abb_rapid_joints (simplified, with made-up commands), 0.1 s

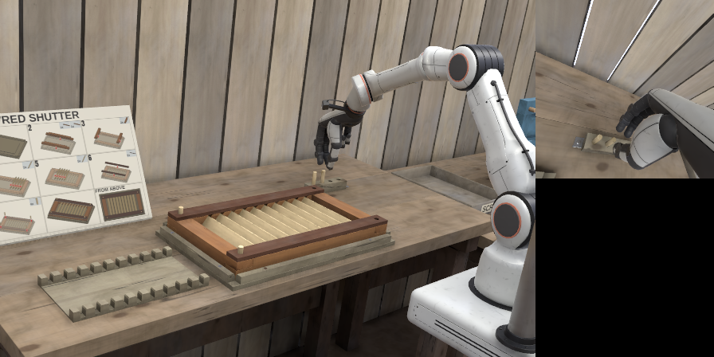R joints 13 35 80 -17 33 5, 802 -164 98, 0 1 -100, 94 -34 -1, 21, tips 22 45 177, 34 87 178, 9 87 178, -14 57 93, -31 56 85. Torso joints 465. Base. Camera -585 1319 725, 70 -63 -33, -64 -76 11
MoveAbsJ [12.9,35.4,79.8,-17.2,33.1,5.2], v10, fine, tool0;
g_MoveTo 20.8;
Set_thumb [21.7,45.3,176.7];
Set_index [33.9,87.4,178.1];
Set_middle [9.1,87.4,178.2];
Set_ring [-14.3,57.4,93.5];
Set_little [-30.7,55.8,84.6];
Set_torso [464.7];
Set_base [0.0,0.0,0.0];

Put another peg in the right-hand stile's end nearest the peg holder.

MoveAbsJ [12.3,35.9,80.6,-17.9,31.7,7.1], v50, fine, tool0;
Set_thumb [21.7,44.8,176.6];
Set_middle [9.1,86.8,178.3];
Set_little [-30.0,56.0,84.1];
Set_base [0.0,0.1,0.0];
